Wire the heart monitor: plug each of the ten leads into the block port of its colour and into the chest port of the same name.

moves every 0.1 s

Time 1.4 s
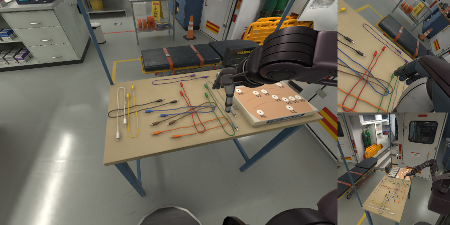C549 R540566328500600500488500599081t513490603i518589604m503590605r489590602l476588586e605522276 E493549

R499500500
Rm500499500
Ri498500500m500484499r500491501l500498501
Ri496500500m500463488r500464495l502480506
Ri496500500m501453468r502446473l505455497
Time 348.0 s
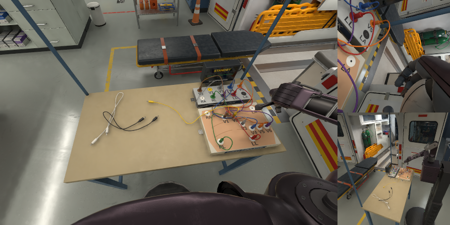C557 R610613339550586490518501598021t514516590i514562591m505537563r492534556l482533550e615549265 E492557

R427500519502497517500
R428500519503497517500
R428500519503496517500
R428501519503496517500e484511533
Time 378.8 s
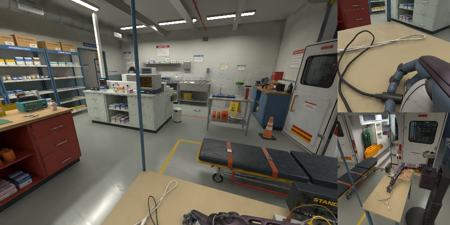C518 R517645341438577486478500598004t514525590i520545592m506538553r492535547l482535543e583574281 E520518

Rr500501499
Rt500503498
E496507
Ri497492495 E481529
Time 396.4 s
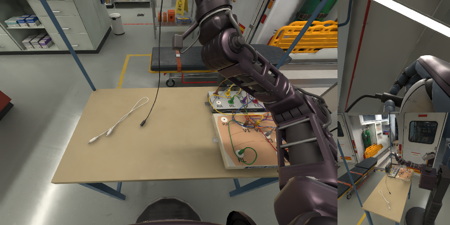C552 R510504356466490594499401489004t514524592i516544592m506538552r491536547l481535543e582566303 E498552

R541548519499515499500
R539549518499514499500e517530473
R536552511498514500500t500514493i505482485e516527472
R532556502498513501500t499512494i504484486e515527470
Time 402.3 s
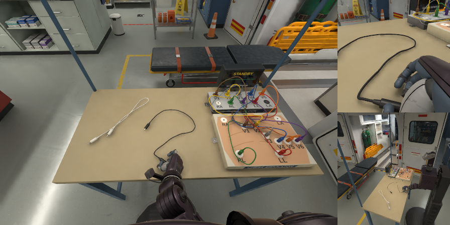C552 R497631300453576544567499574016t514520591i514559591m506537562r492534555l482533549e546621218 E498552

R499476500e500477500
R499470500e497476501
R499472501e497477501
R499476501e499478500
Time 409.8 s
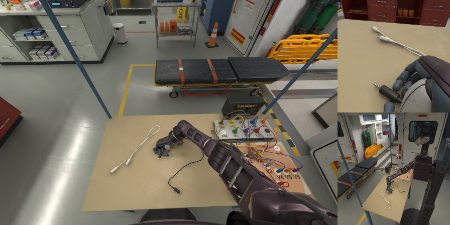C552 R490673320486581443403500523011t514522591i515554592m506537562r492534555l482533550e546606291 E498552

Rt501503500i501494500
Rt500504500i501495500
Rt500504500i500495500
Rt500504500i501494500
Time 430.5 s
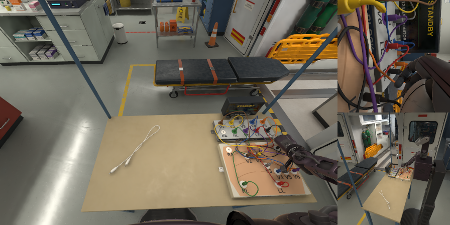C552 R639651326560576525466496594017t514519591i514560591m506536562r492534556l482533548e614567253 E498552

R489455498499518500500i500499500l500500501
R494457500498524500500l500500501
R498461501497527500500l500500501
R500465501497525500500l500500501
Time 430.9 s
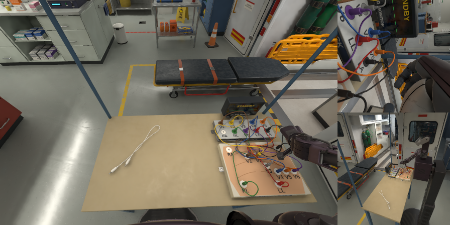C552 R637635325564576504496498600015t514520591i514559591m506537563r492534556l482533549e617556251 E498552

R500474501497520500500
R499482500498513500500
R499491500499507500500
R499496500
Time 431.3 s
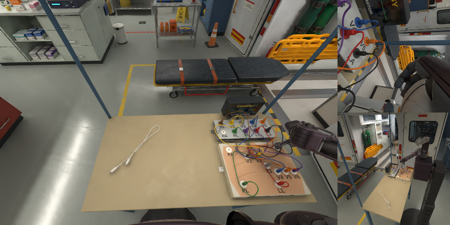C552 R637629325564576492512500599015t514520591i514559591m506537563r492534556l482533549e617554251 E498552

hold
hold
E496501
E476503
E445507
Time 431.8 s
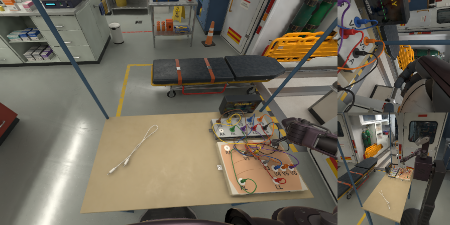C552 R633628331564576495508500600015t514520591i514559591m506537563r492534556l482533549e616554257 E495552

E412512
E389515
E385515
E398513
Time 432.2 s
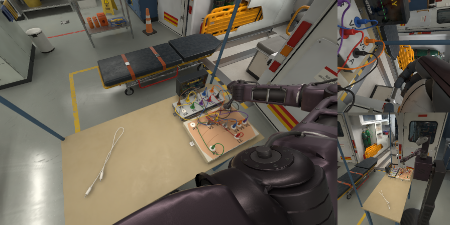C556 R579628379560576523465500594015t514520591i514559591m506537563r492534556l482533549e595554305 E470556

E429509
hold
hold
hold
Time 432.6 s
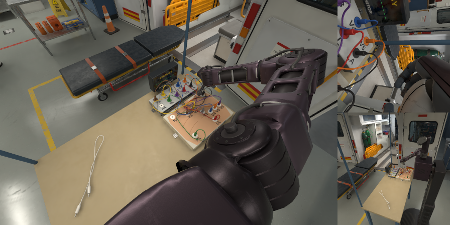C557 R551627391555576533448500586015t514520591i514559591m506537563r492534556l482533549e581553321 E460557

hold
hold
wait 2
B497503507
B489510522
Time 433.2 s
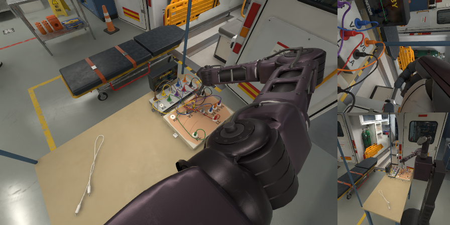C557 R551628391555577533448500585015t514520591i514559591m506537563r492534556l482533549e581553321 E460557

B480518540
B472525555
B469528563
B469527562
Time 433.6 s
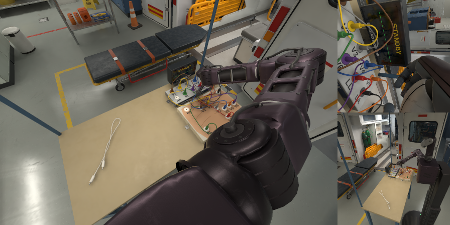C557 R551627391555576534448500585015t514520591i514559591m506537563r492534556l482533549e584553322 E460557

B473524555
B481517539
B490509520
hold
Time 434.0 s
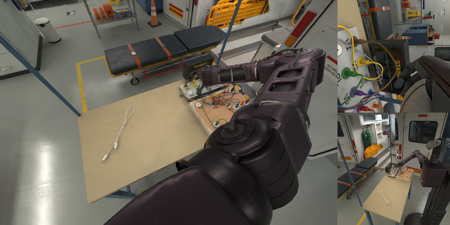C557 R551627392555576534448500586015t514520591i514559591m506537563r492534556l482533549e581553323 E460557

hold
hold
hold
hold
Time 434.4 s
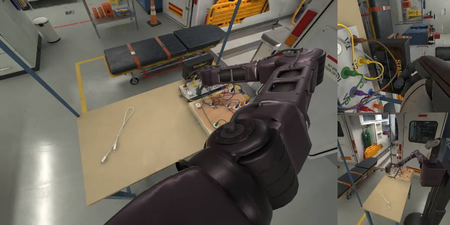C557 R551627391555576533448500585015t514520591i514559591m506537563r492534556l482533549e581553321 E460557

hold
hold
hold
R487500491498498502500t499496500i499503500
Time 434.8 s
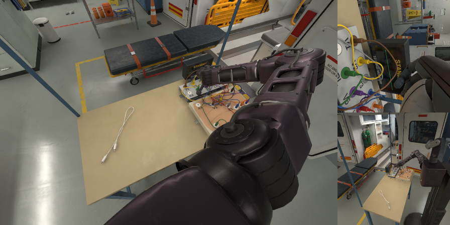C557 R551627391555577533448500585015t514520591i514559591m506537563r492534556l482533549e581553321 E460557

R472499480495495505500
R455499468492492509500
R444499460489489512500t500499500i500501500
R438500456488488513500
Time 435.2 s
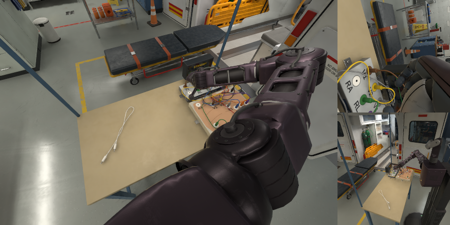C557 R533627379541586530438502579020t513516591i514562591m506537563r492534556l482533549e581553321 E460557

R437500456487488513500
R437501456487488513500
R437501456487488513500
R437501456488488513500
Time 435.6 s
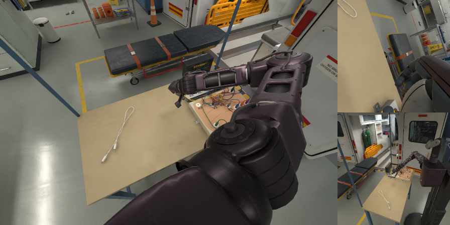C557 R508628362522596520426503568020t513516590i514562591m506537563r492534556l482533549e577557324 E460557

R437502456488488513500
R437504456487488512500e475521513
R437507457487489510500
R437511458487489509500
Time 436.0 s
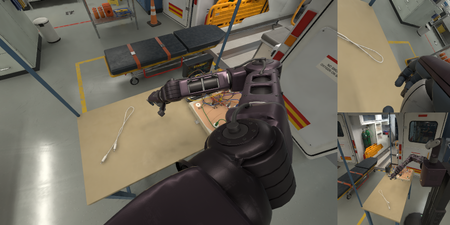C557 R484630345505600505416502555020t513516590i514562591m506537563r492534556l482533549e568566329 E460557

R438514458487490508500
R438516458487490507500
R438517457487490507500
R438518458487490507500
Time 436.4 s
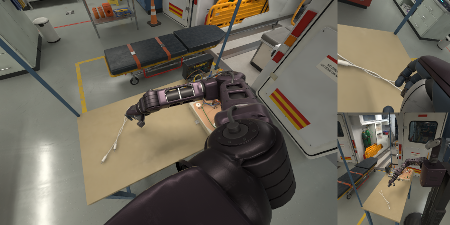C557 R460637328496599488410502543020t513516590i514562591m506537563r492534556l482533549e551579332 E460557

R439518458487490507500e449526498
R441520459486489506500
R444523462486489506500
R450531467484488506500
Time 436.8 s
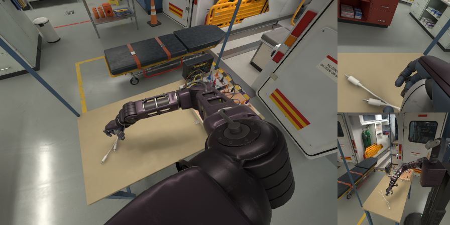C557 R437645312492594468404502528020t513516590i514562591m506537563r492534556l482533549e530589330 E460557

R458539472483488505500
R468545480483488504500
R476545488484489504500
R484536493488492504500
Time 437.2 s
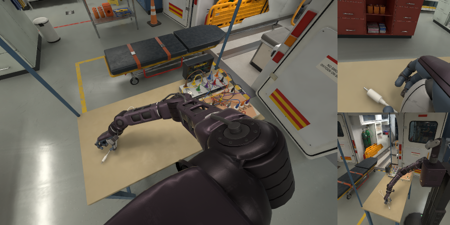C557 R425661304495584446401502512020t513516590i514562591m506537563r492534556l482533549e512595322 E460557

R491525493491495503500
R496512496496497502500
R499505498
hold
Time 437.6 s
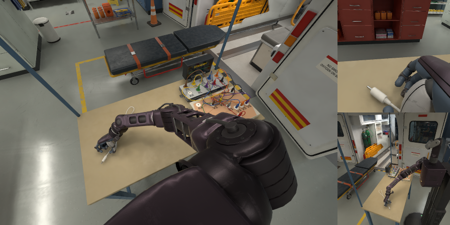C557 R423666303495581441400500508020t513516590i514562591m506537563r492534556l482533549e506601315 E460557

hold
hold
R497507491501504499500t501505500i501495500l501499501
R494513484502507499500
R494517483502506500500i501495500
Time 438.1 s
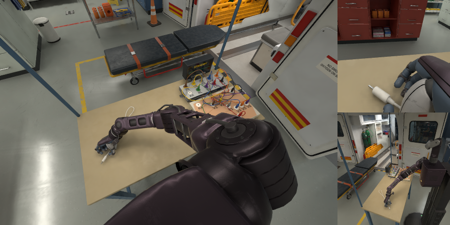C557 R423668300493581442401501513015t514520591i514559591m506537563r492534556l482533550e506602314 E460557

R495514490t500502500i500495500
R498509496i500495500
Rt500502500i500495500
Rt500503500i500495500
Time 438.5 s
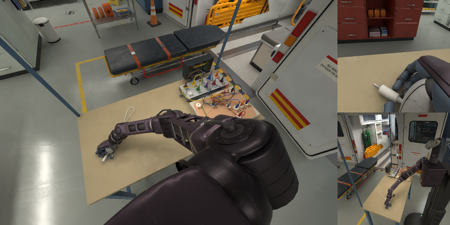C557 R421672298491582443401500515011t514522590i515554591m506537563r492534556l482532550e504604311 E460557

Rt500504500i501495500
Rt500504500i501495500
Rt500504500i501495500
Rt500500499i500499499
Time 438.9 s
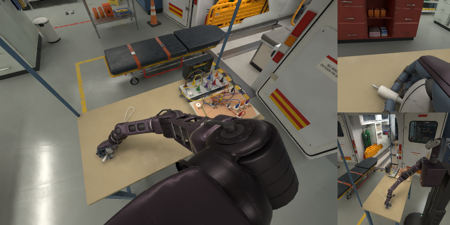C557 R421672298491582444401500515005t515525591i516548592m506537563r492534556l482532550e504604311 E460557

R500496500t500506498i501494497m500500498r500500498l500501499
R500486500t501512495i502489493m500500497l500500498
R502471502503501499500t501515493i502486492r500500497
R507457504508503497500t501510496i502491495m500500497l501500498
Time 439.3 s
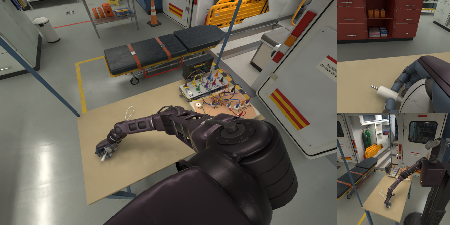C557 R422667298491583445401500516002t515527590i516547591m506537560r492534554l482533549e507601315 E460557

R512446506512505497500t501512495i502489494m500500497r500500498l501500498e525466540
R515440508515506497500t502513494i501487492r500500498e529473531
R520440514517508496500t503515493i500485491m500500497r500500498l500500498
R527444522520509495500t503517491i503484489r500500498l500500498
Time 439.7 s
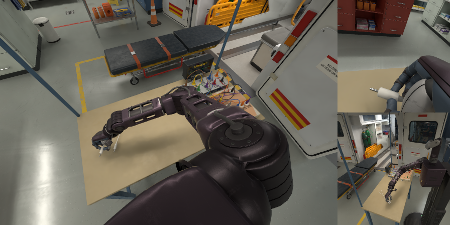C557 R427646303492592462403501523002t513527590i515547592m506537557r492533551l483533546e517590328 E460557

R537454530520509494500m500500497r500500498
R546468538519508493500r500500498l500501498
R551482543518507492500m500501498r500501498
R554490546517507492500e544476508
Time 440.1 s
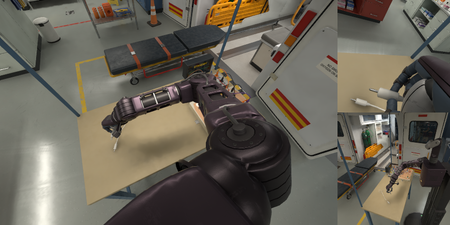C557 R443632317496599487406501534002t513528590i516547592m506537554r492534549l482534544e532582334 E460557

R556492547517507492500e545475505
R555493546517507492500
R555494546517506492500r500501499l500501499
R555495546517506492500
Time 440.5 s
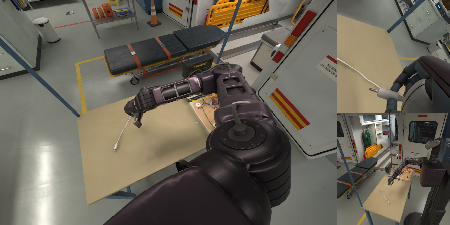C557 R465630337506599510410501543002t513528590i516547592m506538553r492534548l482534543e549573335 E460557

R555495547517507491500t504515492i503485490m500500499
R555496547517508490500t503510496i502489494r499501499
R554497547516507489500t502507497i501492496
R555498547516507489500
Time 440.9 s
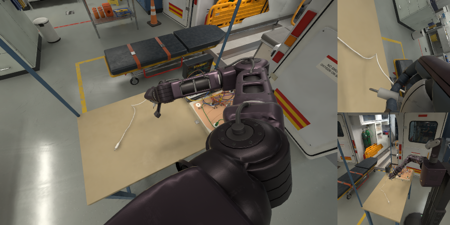C557 R487628356520593530414501551003t513527590i515547592m506538552r491536547l482535543e563566331 E460557

R554499547517507489500i502491495
R555500547517508488500t502510496i502490494e518485493
R554500547516508488500t502509496i502491494e514488494
R553500547516508488500
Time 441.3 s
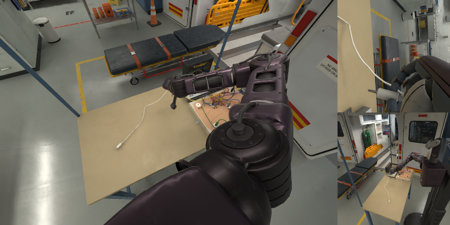C557 R509628376537580547420502560003t513527590i518547592m506538552r491536547l482535543e570561328 E460557

R551504545516507489500
R548510544516507489500t502511495i500489493
R541520538514506491500t503512494i501488492
R531532531512505493500t503514493i501487491
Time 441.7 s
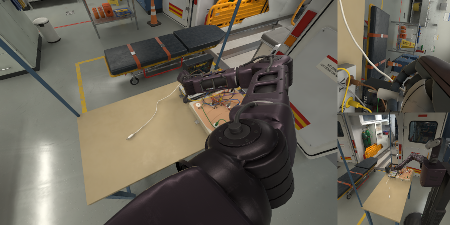C557 R528631393552564557426500567002t513527590i516546592m506538552r491536547l482535543e571563327 E460557

R522541522510504495500t504516492i503485490
R512545513507503496500t503517491i503484489
R505541505
R501531501
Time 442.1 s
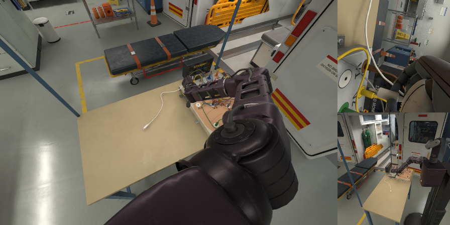C557 R535645400558555561429497570002t513527590i516546592m506538552r491536547l482535543e564574327 E460557

R500521499i503484489
Rt503513494i502487492
R498503498t502508497i501492496
hold
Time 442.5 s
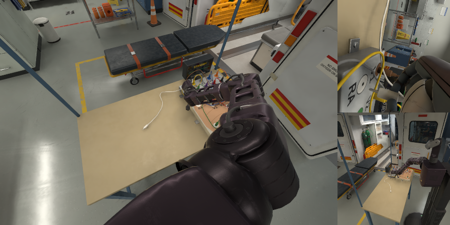C557 R536652400558555561429497570002t513527590i516546592m506538552r491536547l482535543e562578327 E460557

hold
R500501500503500504500i501492495
R501502501505500508500e499502499
R501503501505500508500
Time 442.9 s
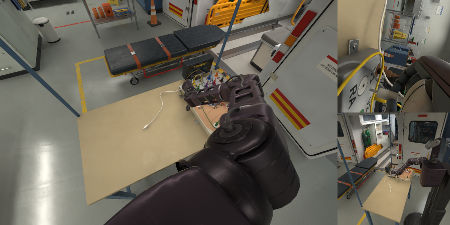C557 R536653400555556562429491570003t513527590i515547592m506538552r491536547l482535543e562578327 E460557

R500503500503500506500
R499505500
R499505499
R499505499
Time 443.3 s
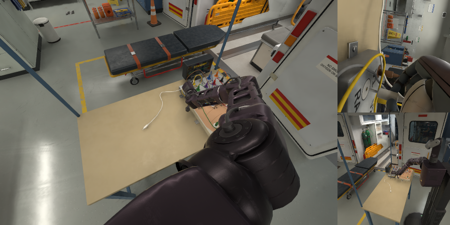C557 R536655401552557564430486570003t513527590i515547592m506538552r491536547l482535543e560580327 E460557

R499504499
R498502498
R497500496
R497501497
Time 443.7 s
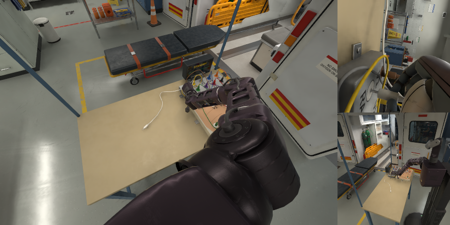C557 R535656400552557564430486570003t513527590i515547592m506538552r491536547l482535543e560581326 E460557

R498502498
hold
Rt503510496i502490494
Rt503511495i502489493
